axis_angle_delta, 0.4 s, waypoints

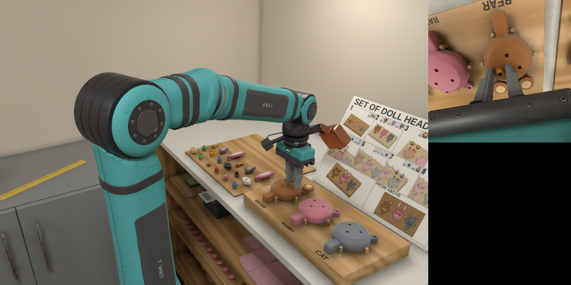R 498 247 90, 0 0 -100, -18 98 0, 22. Base. Camera -10 -617 666, 28 87 -41, 95 -32 -3

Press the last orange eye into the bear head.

position: 0.0 0.0 0.9; rotation: -0.75 -0.64 -0.15 0.1
base: 0.0 0.0 0.0
